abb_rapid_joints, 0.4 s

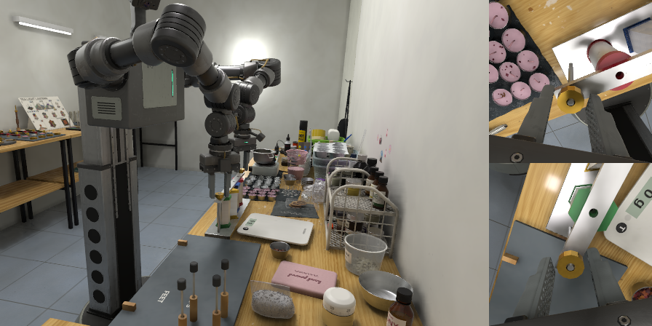R joints 103 22 -126 117 -57 -2 -133, 445 -183 140, 0 0 -100, 72 70 0, 35. L joints 95 15 -112 121 -70 -6 163, 407 119 142, 0 0 -100, -50 -86 0, 35. Torso joints 763. Base. Camera 803 -1037 461, -31 92 -24, 95 32 4
T_ROB_R: MoveAbsJ [103.4,21.8,-126.2,117.5,-56.8,-2.4,-133.3], vmax, fine, tool0;
T_ROB_R: g_MoveTo 35.0;
T_ROB_L: MoveAbsJ [95.2,15.4,-111.8,120.6,-70.0,-6.0,163.0], vmax, fine, tool0;
T_ROB_L: g_MoveTo 34.5;
Set_torso [763.3];
Set_base [0.0,0.0,0.0];

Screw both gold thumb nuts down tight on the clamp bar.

T_ROB_R: MoveAbsJ [103.4,21.8,-126.3,117.4,-56.7,-2.4,-133.4], vmax, fine, tool0;
T_ROB_R: g_MoveTo 0.0;
T_ROB_L: g_MoveTo 0.0;
